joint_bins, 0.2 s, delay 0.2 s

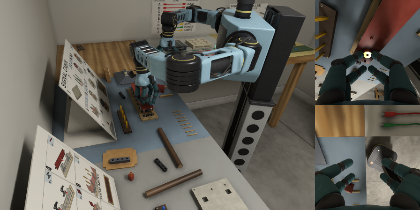R joints 79 58 -79 130 -93 95 44, 364 -178 100, 0 0 -100, -89 -46 0, 57, tips 19 -37 119, 19 36 119, -19 36 119, -19 -36 119. L joints 93 50 -100 111 -85 94 -63, 398 206 69, -20 13 -97, -56 -83 1, 14, tips 19 15 131, 19 -15 131, -19 -9 129, -19 9 129. Torso joints 684. Base. Camera 282 959 588, 8 -81 -58, -99 -13 4

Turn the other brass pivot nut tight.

128 128 128 128 128 128 128 129 128 128 128 128 128 128 128 128 128 128 128 128 130 133 126 141 109 121 51 1 128 128 128 128 128 128 128 128 128 128 128 128 128 128 128 128
